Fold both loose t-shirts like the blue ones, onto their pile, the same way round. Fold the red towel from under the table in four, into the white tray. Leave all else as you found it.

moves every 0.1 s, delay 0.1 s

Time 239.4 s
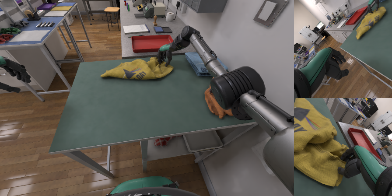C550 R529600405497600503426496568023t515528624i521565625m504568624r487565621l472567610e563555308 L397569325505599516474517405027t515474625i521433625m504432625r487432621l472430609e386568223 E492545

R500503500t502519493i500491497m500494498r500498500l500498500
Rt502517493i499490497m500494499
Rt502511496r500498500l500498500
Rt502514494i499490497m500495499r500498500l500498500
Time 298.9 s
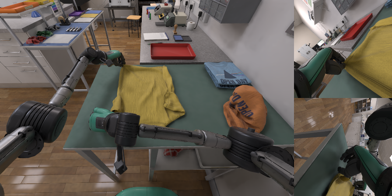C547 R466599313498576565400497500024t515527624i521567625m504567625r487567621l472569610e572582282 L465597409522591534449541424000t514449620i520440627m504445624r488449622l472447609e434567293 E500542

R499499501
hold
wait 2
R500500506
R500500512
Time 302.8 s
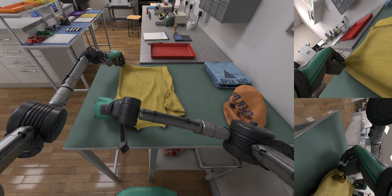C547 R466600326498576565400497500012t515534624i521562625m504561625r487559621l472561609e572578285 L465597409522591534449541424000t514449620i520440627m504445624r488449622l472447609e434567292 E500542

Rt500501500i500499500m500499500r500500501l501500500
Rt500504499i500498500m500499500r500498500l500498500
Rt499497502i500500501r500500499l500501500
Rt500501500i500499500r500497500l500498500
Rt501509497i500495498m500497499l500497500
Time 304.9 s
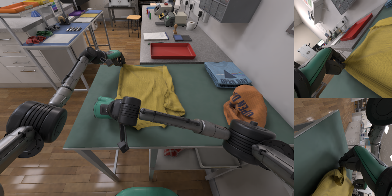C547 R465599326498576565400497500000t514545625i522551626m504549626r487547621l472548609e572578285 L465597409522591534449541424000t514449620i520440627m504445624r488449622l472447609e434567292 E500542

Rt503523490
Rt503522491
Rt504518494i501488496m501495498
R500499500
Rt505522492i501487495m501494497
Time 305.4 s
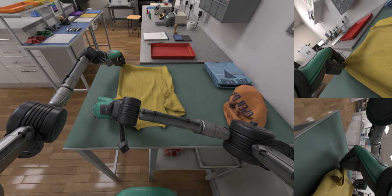C547 R466600326498576565400497500000t512544625i518551625m504549626r487547621l472548609e572578285 L465597409522591534449541424000t514449620i520440627m504445624r488449622l472447609e434567292 E500542

Rt504525490i499485494m500493496
Rt503518494i500489496m500495497
R498498497t503515494i499491496m501496497r500501501l500501500
R496497492t502504498i498497499m501501499r500505501l499505500
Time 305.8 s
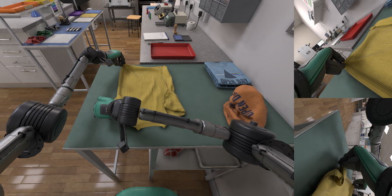C547 R465599326498576565400497500000t514545625i523549625m503549626r487547621l472548609e572578285 L465597409522591534449541424000t514449620i520440627m504445624r488449622l472447609e434567292 E500542

R494495488t501493500i499505501m500506499r500507500l500509500
R493494487t502492499i500508500m500506499r500509500l500510500
R494491489498500500500t502498499i500505501m500502500r500502500l501502500
R496486491494500500500t501496500i500507500m500505501r500505500l501504500
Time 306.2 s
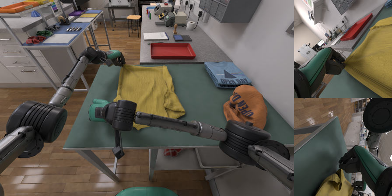C547 R463597321498577564400497500000t515539624i521553626m504554624r487555622l472558609e570579285 L465597409522591534449541424000t514449620i520440627m504445624r488449622l472447609e434567293 E500542

R498482492491501500500t500491500i499509499m500510500r500508500l500507500
R498482492491500500500t500489500i499511499m500512500r501508499l499511500
R497481493491500500500i500508500r500508500l500508500
R497482493491500499500i500504500l500505500
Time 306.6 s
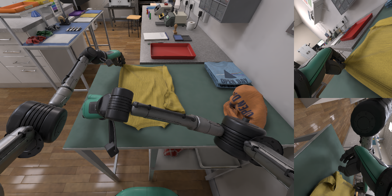C547 R462590317498584555400497501019t515530624i521564625m504565625r488563621l472566609e566577287 L465597409522591534449541424000t514449620i520440627m504445624r488449622l472447609e434567292 E500542

R506484496490501500500t500497500i500502500m500502500r500505500l501503500
R522486502489503501500t500496500i500503500m500503500r500504500l500504500
R533488505489504501500
R536489506489505501500
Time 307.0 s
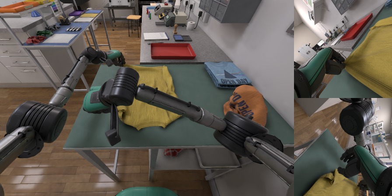C547 R468584316499591541400497504027t515526624i521568625m504568625r488569621l472571609e567575289 L465597409522591534449541424000t514449620i520440627m504445624r488449622l472447609e434567292 E500542

R536489507488505501500
R535489507488504501500
R535490507488504501500
R535490507488505501500
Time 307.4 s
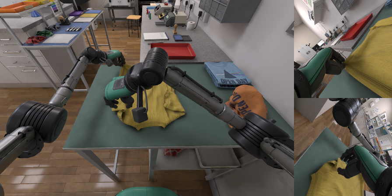C547 R485579318499598522401496512030t515524624i521569626m504569625r488569621l472572609e580574286 L465597409522591534449541424000t514449620i520440627m504445624r488449622l472447609e434567292 E500542

R527492505491504500500
R513496502
hold
hold
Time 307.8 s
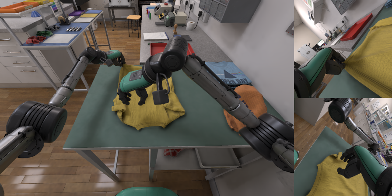C547 R492577319499599514401497515030t515524624i521569626m504569625r487569621l472572609e583573285 L465597409522591534449541424000t514449620i520440627m504445624r488449622l472447609e434567292 E500542

hold
hold
R495501502499507501500t500497500i500503500m500503500r500503500l500502500
R490501503497513501500t500493500i500507500m500507500r500507500l500507500
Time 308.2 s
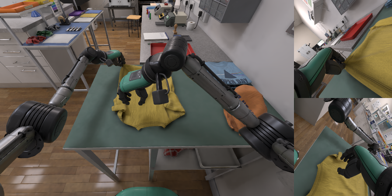C547 R492577319500599514401497517030t515524624i521569626m504569625r487570621l472572609e583573286 L465597409522591534449541424000t514449620i520440627m504445624r488449622l472447609e434567292 E500542

R488502503496516501500
R488502504497516501500
R488502504497516501500
R489502503497516501500
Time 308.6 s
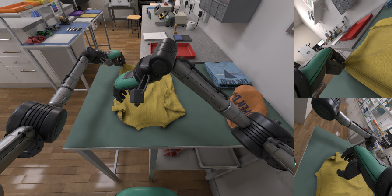C547 R487578321501600509408497540043t515518624i521576626m504576625r487576621l472579609e579574287 L465597409522591534449541424000t514449620i520440627m504445624r488449622l472447609e434567292 E500542

R489502503497516501500
R489501503497516501500
R489502503496516501500
R489503504497516501500
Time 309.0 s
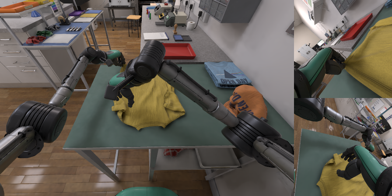C547 R481579322500600502423499564043t515518624i521576626m504576625r487576621l472579609e571574288 L465597409522591534449541424000t514449620i520440627m504445624r488449622l472447609e434567292 E500542

R489504503499515501500e490495506
R490506503500515500500e494490508
R491506503500515500500e492492506
R490506502500515500500e491493505
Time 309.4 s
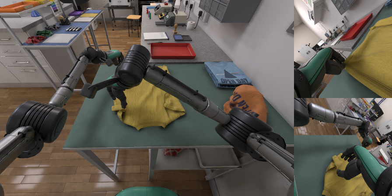C547 R477581324500600500437500578043t515518624i521576626m504576625r487576621l472579609e568572290 L465597409522591534449541424000t514449620i520440627m504445624r488449622l472447609e434567292 E500542

R490507502500515500500e491491506
R490507502501515500500e488494505
R491507503500515500500
R491507503500515500500
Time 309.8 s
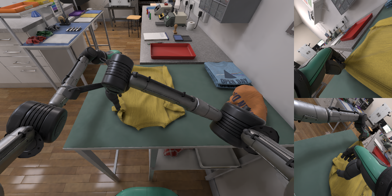C547 R473584325500600500457500590043t515518624i521576626m504576625r487576621l472579609e563569293 L465597409522591534449541424000t514449620i520440627m504445624r488449622l472447609e434567293 E500542

R490507502500515500500
R491506502501513500500
R495503501501508500500
hold
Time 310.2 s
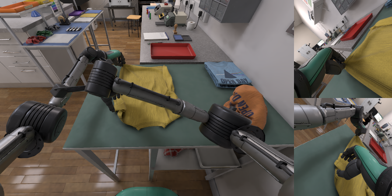C547 R469587326500600501476499597043t515518624i521576626m504576625r487576621l472579609e555570292 L465597409522591534449541424000t514449620i520440627m504445624r488449622l472447609e434567292 E500542

R500500500
hold
hold
R499504501500501500500t500505500i500495500m500496500r500496500l500496500
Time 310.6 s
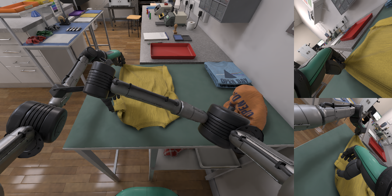C547 R469587326500600501477499597043t515518624i521576626m504576625r487576621l472579609e554570292 L465597409522591534449541424000t514449620i520440627m504445624r488449622l472447609e434567292 E500542

R498509502500503500500i500497500m500499500l500495500
R498511503500503500500t501513498i500494499m500497499r500496500
R498510503500503500500t501500500i500499500m500500501
R498510503500503500500t500505499i500495499m500497500
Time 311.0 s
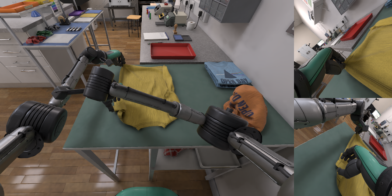C547 R468591327500600501481499598031t515526623i521571625m504574625r488572621l472574609e554571291 L465597409522591534449541424000t514449620i520440627m504445624r488449622l472447609e434567292 E500542

R498510503500503500500t499496501i500501500m500499500
R499511502m500498500
R500512500
R500513499
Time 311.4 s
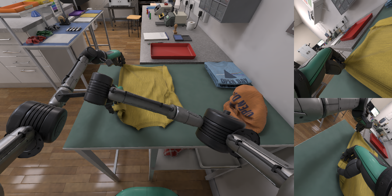C547 R468596328500600501484499599033t515523624i521571625m504572625r488572621l472574609e553573290 L465597409522591534449541424000t514449620i520440627m504445624r488449622l472447609e434567292 E500542

R500512499t500499500
R501507500
hold
R500500500
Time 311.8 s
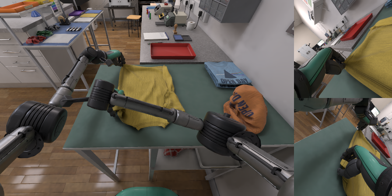C547 R468600328500600501484499599034t515522624i521571625m504571625r488572621l472574609e554574289 L465597409522591534449541424000t514449620i520440627m504445624r488449622l472447609e434567292 E500542

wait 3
Rt500502500i500497500m500498500r500498500l500498500
Rt501504500i500499500m500499500r500495500l500494500
Rt501500500i500501500r500498500l500498500
Rt500501500i500499500m500499500r500498500l501498500
Rt500507499i500496500m500497500r500496500l501497500
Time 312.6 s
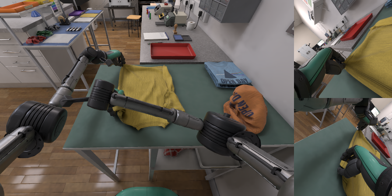C547 R468600328500600501484499599031t515524624i521571625m504570625r488569621l472570609e553574289 L465597409522591534449541424000t514449620i520440627m504445624r488449622l472447609e434567292 E500542

Rt500503500i500498500r500498500l500499500
Rt500503500i500499500m500499500r500497500l500497500
Rt501509498i500495499m500496499r500497500l500497500
Rt500501500i500498500m500496500r500498500l500498500
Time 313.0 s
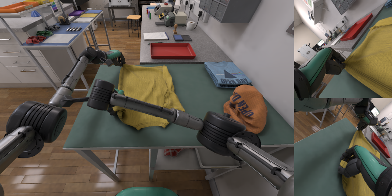C547 R468600328500600501484499599025t515528624i521568625m504568625r488566622l472568609e553574289 L465597409522591534449541424000t514449620i520440627m504445624r488449622l472447609e434567292 E500542

Rt500501500m500499500r500497500l500498500
Rt500507498i500497499m500498499r500497500l500498500
Rt501515495i500493498m500496498l500497500
Rt502518494i500491498m500495499
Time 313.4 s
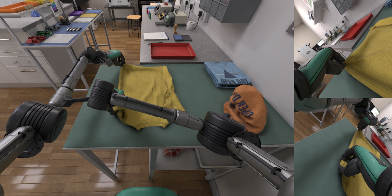C547 R468600328500600501484499599013t516536622i521564624m504565624r487563622l472565609e553574289 L465597409522591534449541424000t514449620i520440627m504445624r488449622l472447609e434567292 E500542

Rt502515495i500492498m500495499r500498500
Rt501513495i499491498m500495499r500498500l500499500
Rt501513494m500495498r500497500l500498500
Rt502515493i499488496m500494498r500497500l500497500
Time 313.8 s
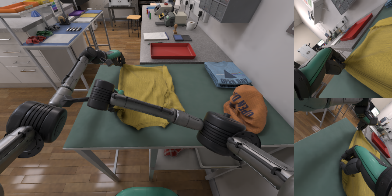C547 R468600328500600501484499599000t516546620i521560624m504560624r487561622l472563609e553574289 L465597409522591534449541424000t514449620i520440627m504445624r488449622l472447609e434567292 E500542

Rt502516492i500487495r500496500l500497500
Rt502517492m501494499
Ri500486495l500498500
Rm500494498r500498500
Rt502518491i499485495m500493497l500498500
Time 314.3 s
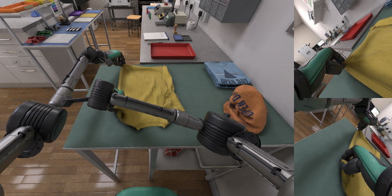C547 R468600328500600501484499599000t517547620i522559624m505558624r487557622l472559609e553574289 L465597409522591534449541424000t514449620i520440627m504445624r488449622l472447609e434567292 E500542

Rr500498500
hold
Rt501518491i498485494r500498499l500499500
Rm500494498
Rl500499500
Rt502518491i499484494r500499500
Rm501493497
Rt502519491r500498500l500499500
hold
R501497500 L500498500
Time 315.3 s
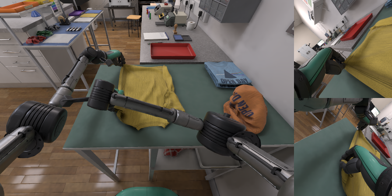C547 R468600328500600501484499599000t516547621i520560625m504556624r487554622l472556609e553574289 L465597409522591534449541424000t514449620i520440627m504445624r488449622l472447609e434567292 E500542

R502486502500499500500i500482493 L501495499500499500500
R502476504500498500500e500488508 L502491499
R502472505500498500500t502519490 L502490499500499500500
R504473505m500493497l500499500 L502490499500499500500
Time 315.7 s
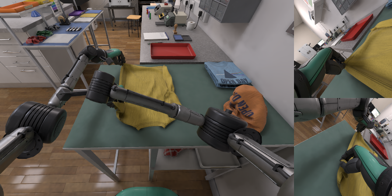C547 R468593329500600501482499598000t517548621i520560625m504556624r487553622l472555609e554572291 L465595409522591534450541424000t514449620i520440627m504445624r488449622l472447609e434567292 E500542

R509476503499501503500r500499500 L504492499500498500500
R514478503499503505500e515491506 L507492500
R516480503499504506500e520486508 L509493500500499500500
R515480503499505506500e520485508 L509493500500498500500
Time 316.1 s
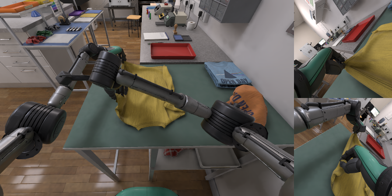C547 R473583331495600500485499599000t517548621i521559625m503555624r487552622l472554609e557568293 L467591409521591535452541422000t514449620i520440627m504445624r488449622l472447609e434567292 E500542

R515480503499505506500e519485507 L508493499
R515482503499506506500t502519490e519485506 L507494499500498500500
R517489502500510505500e517489503 L509494500500498500500
R519496501500513504500e513497500 L511496500500498500500
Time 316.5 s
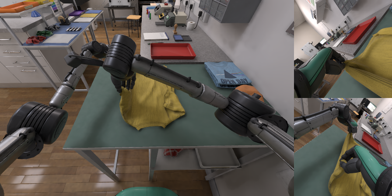C547 R479575332486599500494500600000t517548621i521560625m503555624r487552622l472554609e565561297 L471589409520591535454541421000t514449620i520440627m504445624r488449622l472447609e434567292 E500542

R519498501500514503500m501494497 L512496500500498500500
R520499501500515503500 L512497499500498500500
R519499501501515503500 L512496499500498500500
R519499501501515503500 L511497499500498500500
